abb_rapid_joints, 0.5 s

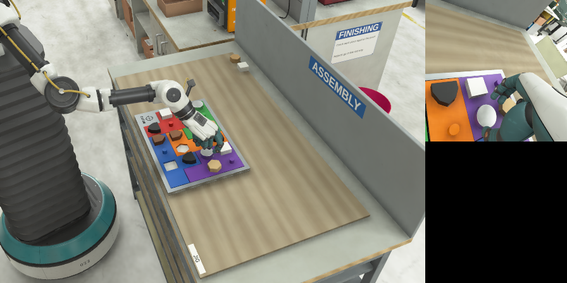R joints 12 50 67 21 -59 51, 422 -683 71, 3 1 -100, 51 -86 0, 47, tips 15 16 124, 24 78 125, 6 78 125, -10 40 64, -21 39 58. Torso joints 449. Base. Camera -165 -1500 1021, 44 59 -68, 80 -60 0
MoveAbsJ [12.0,49.6,66.7,21.4,-58.9,50.9], vmax, fine, tool0;
g_MoveTo 46.6;
Set_thumb [14.9,16.0,124.2];
Set_index [24.1,77.5,125.5];
Set_middle [6.1,77.7,125.2];
Set_ring [-10.1,40.4,64.3];
Set_little [-21.4,38.7,58.3];
Set_torso [449.1];
Set_base [0.0,0.0,0.0];

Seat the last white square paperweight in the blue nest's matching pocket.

MoveAbsJ [11.6,50.8,68.3,22.5,-60.4,51.2], vmax, fine, tool0;
g_MoveTo 49.0;
Set_thumb [14.9,15.1,124.2];
Set_index [24.1,79.1,125.5];
Set_middle [6.1,79.2,125.2];
Set_ring [-10.1,40.4,66.3];
Set_little [-20.6,38.8,59.4];
